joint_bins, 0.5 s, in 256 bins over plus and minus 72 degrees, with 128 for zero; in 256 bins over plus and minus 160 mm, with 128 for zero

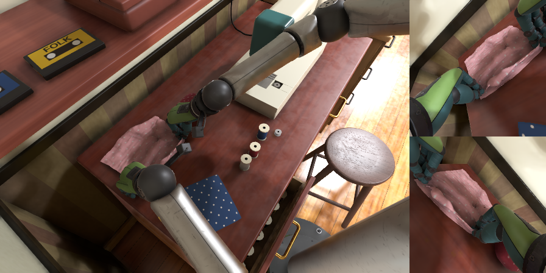R joints 57 24 -87 80 -153 53 -116, 604 -50 15, 1 1 -100, 98 19 1, 0, tips 15 39 125, 22 49 125, 5 48 126, -13 47 121, -28 49 109. L joints 24 13 -26 83 12 -64 15, 608 138 15, 0 0 -100, -99 17 0, 0, tips 14 -49 123, 22 -50 126, 3 -45 124, -12 -46 122, -28 -49 109. Camera 335 288 648, 27 -48 -83, -89 -46 -2

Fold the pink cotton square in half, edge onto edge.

132 136 130 156 123 149 139 0 128 128 128 128 128 128 128 128 128 128 128 128 128 128 128 124 133 130 153 130 113 129 0 128 128 128 128 128 128 128 128 128 128 128 128 128 128 128
